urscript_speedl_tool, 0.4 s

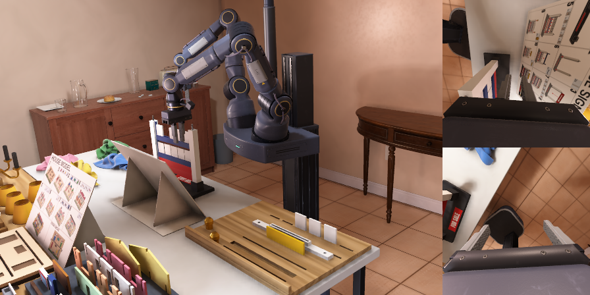R -219 440 2259, 0 100 0, 19 0 98, 110. L -198 466 1670, 0 100 0, -76 0 -65, 20. Base. Camera 737, -2 29 96, 100 7 0

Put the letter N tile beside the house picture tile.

speedl(in_tool([0.000, 0.000, 0.000, 0.00, 0.00, 0.00]), a=5) # right
rq_move(0) # right
speedl(in_tool([0.231, -0.011, 0.055, 0.00, 0.00, 0.01]), a=5) # left
rq_move(209) # left
set_base([0.000, 0.000, 0.000])
